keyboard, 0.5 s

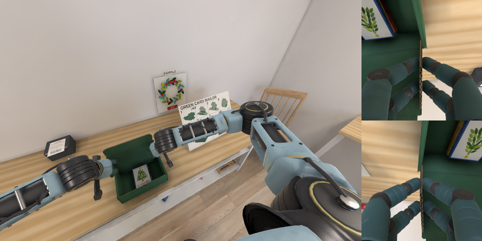R -112 493 364, -28 84 46, -83 3 -56, 0, tips 18 -7 131, 19 6 131, -19 7 131, -19 -6 130. L -310 490 265, -20 84 51, -95 -4 -31, 0, tips 19 5 130, 19 -7 131, -19 -7 131, -19 5 131. Base. Camera 1462, 0 64 77, 100 0 0

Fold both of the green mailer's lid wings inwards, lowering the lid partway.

R> d7 f23 s24 i14 e6 j10 L> d14 f22 s20 i15 q6 j6
